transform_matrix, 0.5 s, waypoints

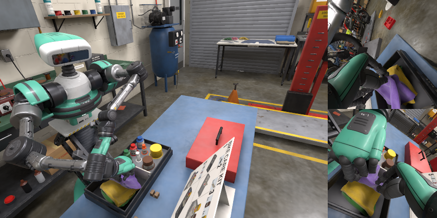R 566 -180 110, -14 2 -99, -11 99 4, 0, tips 16 35 125, 27 48 125, 2 48 124, -10 43 56, -22 42 51. L 490 -190 112, 33 1 -94, -10 100 -3, 0, tips 14 -36 125, 26 -47 125, 7 -51 127, -10 -43 56, -22 -42 51. Base. Camera 983 -445 663, -51 70 -49, 82 56 -5
right matrix: -0.984 -0.111 -0.139 0.566 -0.115 0.993 0.020 -0.180 0.136 0.035 -0.990 0.110; gripper: 0.000; thumb: 0.016 0.035 0.125; index: 0.027 0.048 0.125; middle: 0.002 0.048 0.124; ring: -0.010 0.043 0.056; little: -0.022 0.042 0.051
left matrix: -0.939 -0.096 0.329 0.490 -0.099 0.995 0.007 -0.190 -0.328 -0.026 -0.944 0.112; gripper: 0.000; thumb: 0.014 -0.036 0.125; index: 0.026 -0.047 0.125; middle: 0.007 -0.051 0.127; ring: -0.010 -0.043 0.056; little: -0.022 -0.042 0.051
base: 0.000 0.000 0.000

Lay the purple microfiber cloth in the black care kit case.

right matrix: -0.984 -0.113 -0.138 0.569 -0.117 0.993 0.018 -0.203 0.135 0.034 -0.990 0.074; thumb: 0.019 0.065 0.112; index: 0.019 0.034 0.118; middle: 0.005 0.039 0.118; ring: -0.010 0.043 0.055; little: -0.021 0.041 0.051
left matrix: -0.939 -0.095 0.331 0.492 -0.099 0.995 0.004 -0.215 -0.330 -0.029 -0.944 0.075; gripper: 0.001; thumb: 0.019 -0.068 0.111; index: 0.019 -0.035 0.119; middle: 0.004 -0.035 0.117; ring: -0.010 -0.044 0.055; little: -0.021 -0.041 0.051
